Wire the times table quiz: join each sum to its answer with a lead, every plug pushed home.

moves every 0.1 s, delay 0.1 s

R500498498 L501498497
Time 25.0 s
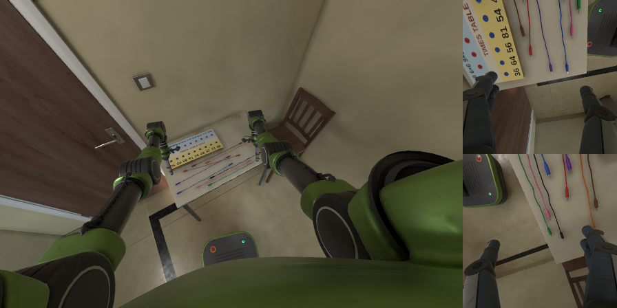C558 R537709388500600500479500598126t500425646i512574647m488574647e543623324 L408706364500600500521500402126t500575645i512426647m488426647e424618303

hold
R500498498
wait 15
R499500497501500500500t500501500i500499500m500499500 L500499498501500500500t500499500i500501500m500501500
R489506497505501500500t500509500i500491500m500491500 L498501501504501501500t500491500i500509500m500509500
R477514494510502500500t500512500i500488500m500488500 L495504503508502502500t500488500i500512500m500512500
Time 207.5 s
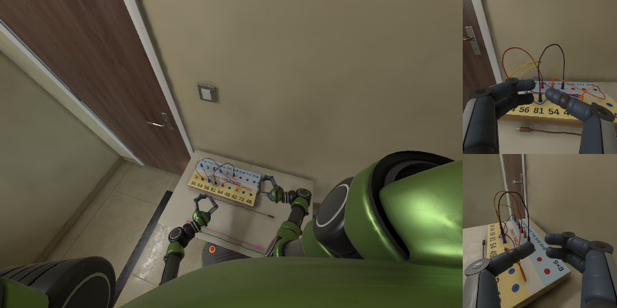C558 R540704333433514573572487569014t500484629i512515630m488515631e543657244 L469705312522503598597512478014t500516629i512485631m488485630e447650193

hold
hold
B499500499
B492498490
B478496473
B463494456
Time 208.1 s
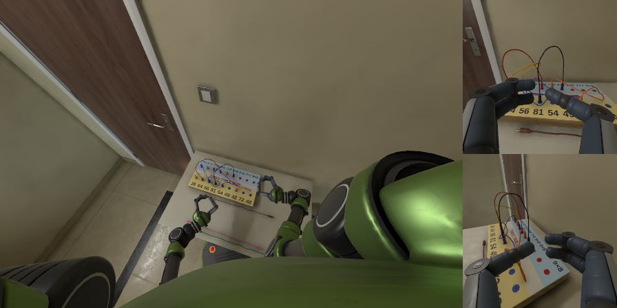C558 R540705333433514573572487569014t500484629i512515630m488515631e543655243 L469706311522504598597512478014t500516629i512485631m488485630e447649193

B455493447
L503497494 B457493449
B468494461
B484497480
hold
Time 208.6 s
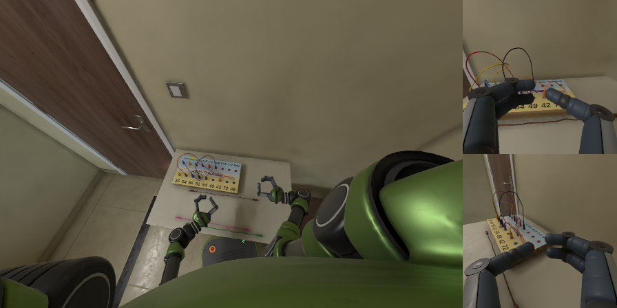C557 R539705334433513573572487568014t500484629i512515630m488515631e540656247 L468705313522503598597513478014t500516629i512485631m488485630e444649197

hold
hold
hold
hold
hold
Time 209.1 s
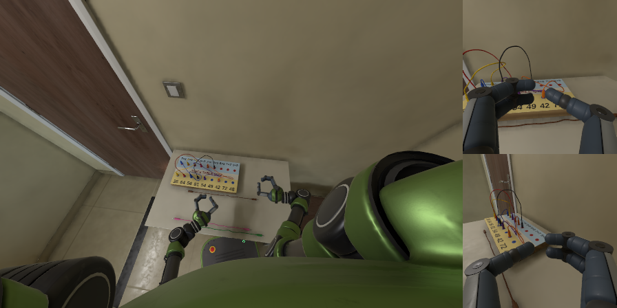C558 R541706332433515573572487569014t500484629i512515630m488515631e544655242 L469706311522504598597512478014t500516629i512485631m488485630e448649192

hold
hold
hold
hold
hold
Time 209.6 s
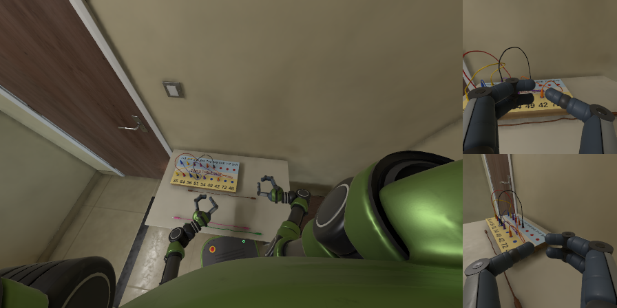C558 R540705333433514573572487568014t500484629i512515630m488515631e543655244 L469706312522503598597512478014t500516629i512485631m488485630e447649194

hold
R500497497498499495500t500499500i500501500m500501500 L490504504499501501500t500503500i500496500m500497500
R500496497495497490500 L479510511498503503500t500512500i500488500m500488500
R499498496492495484500 L468516524495506508500t500520504i500480504m500480504
R499502495490494480500t500499500 L464519531491509513500t500524515i500475515m500475516
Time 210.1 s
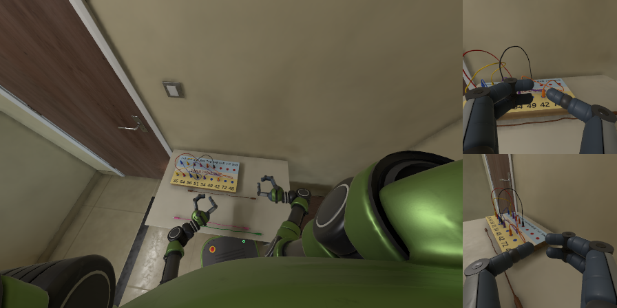C558 R540705333433518572571486569016t500483629i512516630m488516631e542655243 L466707313523504597596513477022t500520629i512481631m488481630e449649196

R499507493489494477500 L466517524487513518500t500523515i500474515m500474515
R499509492489494476500 L471513509484516522500t500526510i500478509m500478509
R498512491489493476500 L476509493483518524500t500525503i500477502m500477502
R498514490488493477500 L481507485482518526500t500520500i500480500m500481500
R499516490488493477500 L482507486482518526500t500512500m500486500
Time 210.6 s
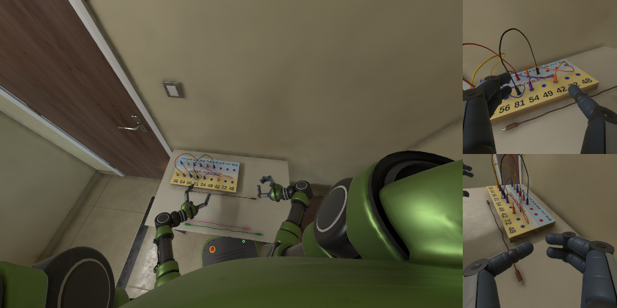C558 R540708329437548561559477578017t500482629i512516630m488516631e541655238 L455713320536526590585529457099t500559646i512443647m488443647e454653209

R499517490489494477500 L481509491482518526500
R498519490489494477500 L478511497482518526500t500502500
R497520491489494478500 L476513502482518526500
R497521491489494478500 L476514505482518526500
R498522491489494478500 L476514506482519526500
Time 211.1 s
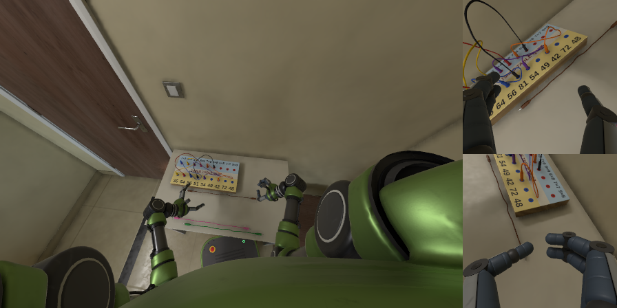C558 R539716326452575546543474586017t500482629i512516630m488516631e544654236 L447718316541560569557542430125t500572646i512430646m488429647e450655216

R498523491489493478500 L477514506483519525500
R498524491489493478500 L478514506483519525500
R497525492489493478500 L479514506483518525500
R497526492489494478500 L480514506482518526500
R497528492490494478500 L480515506482518526500
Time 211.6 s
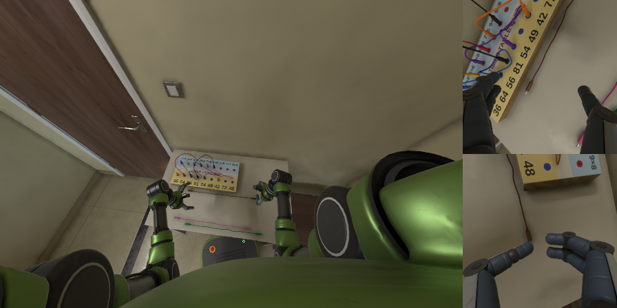C558 R539726322474592529527478594017t500482629i512516630m488516631e549655238 L437725318530586542522537410125t500572646i512430646m488429647e443656230

R498528493490494479500 L482515505483518526500
R498528494492495483500 L483516504485516522500
R499525496494496487500 L486515503489513517500
R499518497496498492500 L490511502493508510500
hold
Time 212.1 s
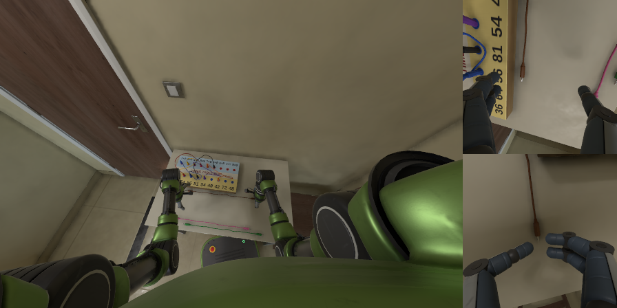C558 R538738319499599516515485598017t500482629i512516630m488516631e552656245 L429732320506598517490517402125t500572646i512430646m488429647e441655244

L498502499499501502500
R500500499
hold
hold
L502506500495502501500
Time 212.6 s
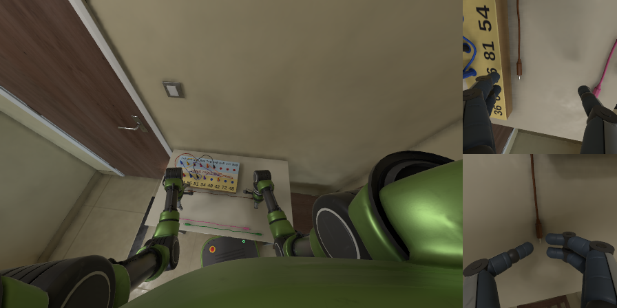C558 R538740319502599514514486598017t500482629i512516630m488516631e552656247 L428733320502599514486514402125t500572646i512430646m488429647e441655246

L503512500490505502500
L504517500486507503500
L504518500485508503500
L503517499489505502500
L502516499494503501500
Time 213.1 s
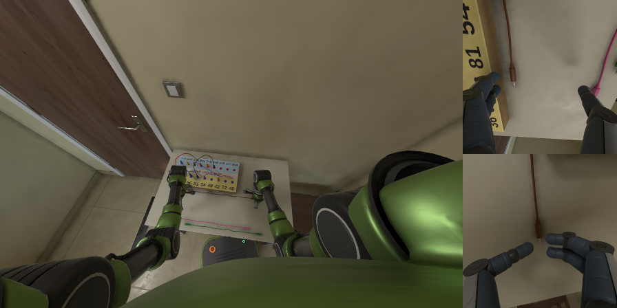C558 R538740319502599514514486598017t500482629i512516630m488516631e552656247 L429738320500600501480501402125t500572646i512430646m488429647e440653255

L501515498
L500513498
L499509492
L497505488
L496502482
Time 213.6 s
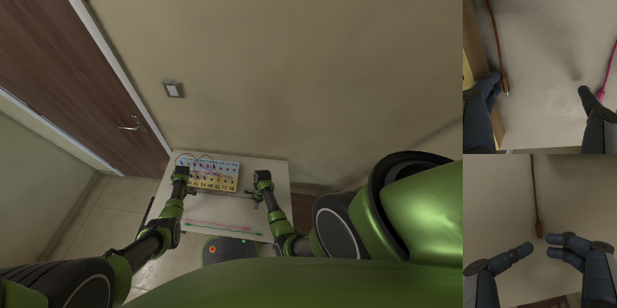C558 R538740319502599514514486598017t500482629i512516630m488516631e552656247 L429744319499600496477496403125t500572646i512430646m488429647e440651261

L496501480
L496500480
L496499481
L497496486
L499494493
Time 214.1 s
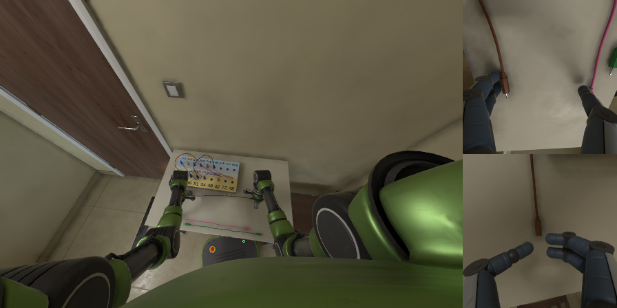C558 R538740319502599514514486598017t500482629i512516630m488516631e552656247 L428745312499600496477496403125t500572646i512429646m488429647e440653254

L500489499
L501486504
L503488516505500499500
L505494527510500498500
L504498525510500497500
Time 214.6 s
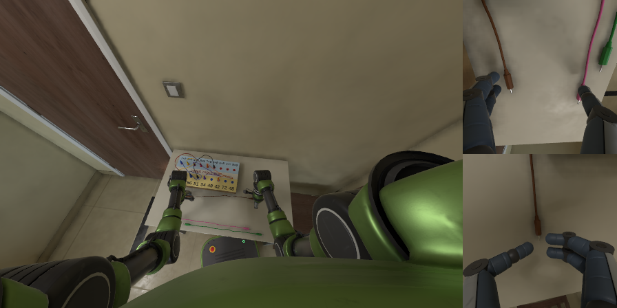C558 R538740319502599514514486598017t500482629i512516630m488516631e552656247 L427741312499600497477497403125t500572646i512429646m488429647e441654251

L502499516507500498500
hold
L500499501
hold
hold
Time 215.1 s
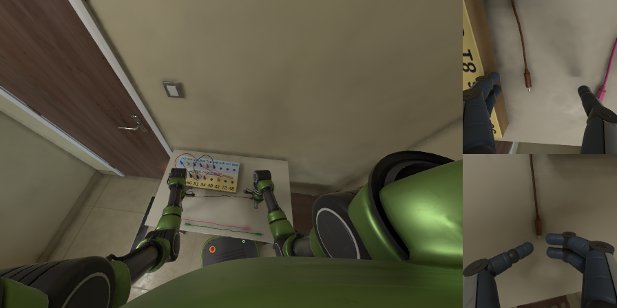C558 R538740319502599514514486598017t500482629i512516630m488516631e552656247 L429741319502600506477506403125t500572646i512429646m488429647e441654252

L501500500t500492500i500509500m500508500
L501501500500499500500t500488500i500513500m500511500
L501501501t500489500i500512500m500511500
L501501501499498500500t500489500i500512500m500510500
L501501501t500489500i500512500m500511500
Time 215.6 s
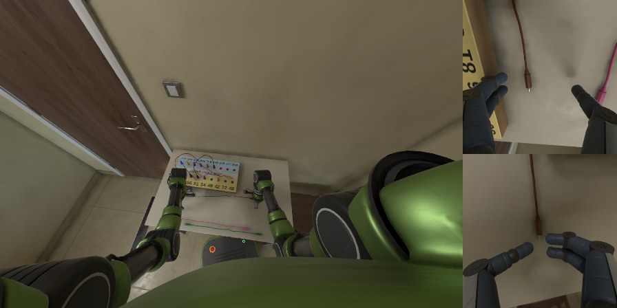C558 R538740319502599514514486598017t500482629i512516630m488516631e552656247 L429741319502600506478506403101t500560646i512443646m488441647e440654252

L501501501t500489500i500512500m500511500
L501501501500499500500t500489498i500512494m500511499
L501501501500499500500t500489493i500512489m500511494
L501501501500498500500t500488487i500513485m500512488
L501501501t500488486i500511489m500512485
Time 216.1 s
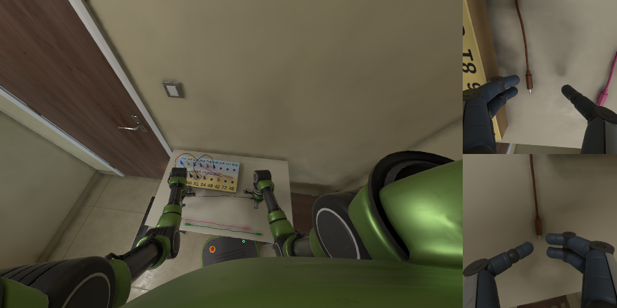C558 R538740319502599514514486598017t500482629i512516630m488516631e552656247 L429742320501600505480505402063t500541641i512463639m488460643e440653254

L501501501499498500500t500489491i500510495m500510490
L501501501t500489496i500510499m500510495
L501500501t500490499i500512500m500510499
L501500501500499500500t500489499i500505500m500512499
L501499501500499501500t500494500i500505500m500505500
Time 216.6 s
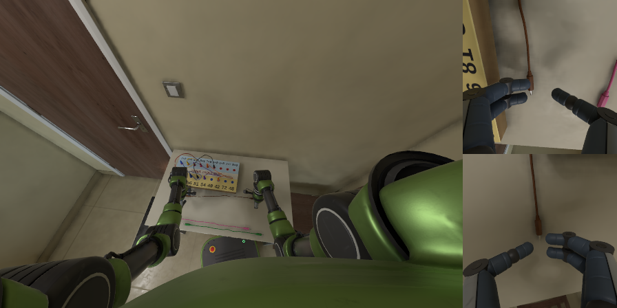C558 R538740319502599514514486598017t500482629i512516630m488516631e552656247 L430742320501600504482504402028t500524630i512480631m488477631e440653256

L501499501500498501500t500495500m500505500
L501499501t500496498i500505499m500503499
L501499501499498500500t500499500i500501500m500503500
L501500501m500501500
L500500501
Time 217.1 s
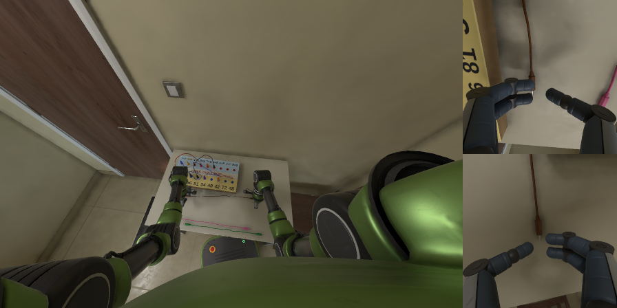C558 R538740319502599514514486598017t500482629i512516630m488516631e552656247 L430742321500600503484503401017t500518629i512484631m488483631e440652258

L500500501500499500500
L501499501500499500500
L501499501500498500500
L501499501
L501500501
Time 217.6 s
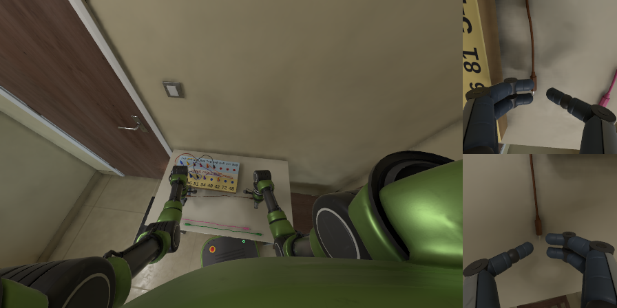C558 R538740319502599514514486598017t500482629i512516630m488516631e552656247 L430742322500600503486503401017t500518630i512484631m488483631e440652259

L501502501499499500500
L501504501499498500500
L501505501
L501504501
L501504501500499500500
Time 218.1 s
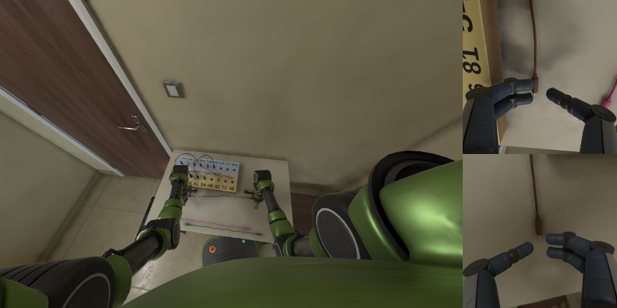C558 R538740319502599514514486598017t500482629i512516630m488516631e552656247 L430744323500600502488502401017t500518630i512484631m488483631e440651261

L501502501500499500500
R499501500499500500500 L501502501500498500500
R493508502494500501500 L501501501
R486517506489501502500 L501502501499498500500
R485521506488501502500 L502506503499497500500
